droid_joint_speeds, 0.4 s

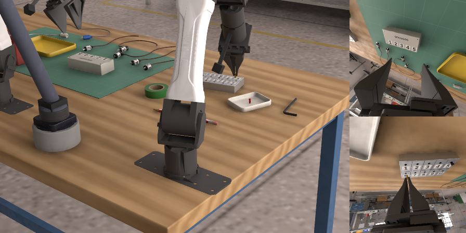R joints 21 24 95 30 89 -3, 486 -137 864, 46 20 -86, -41 91 -1, 5. L joints -20 0 107 59 65 -17, 351 343 938, 35 -32 -88, 7 95 -31, 75. Camera -702 -936 1398, 69 59 -42, 64 -77 -3

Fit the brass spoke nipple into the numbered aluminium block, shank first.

[-0.01, 0.00, 0.02, -0.01, -0.01, -0.01, 1.00, 0.00, 0.00, 0.00, 0.00, 0.00, 0.00, 0.00]
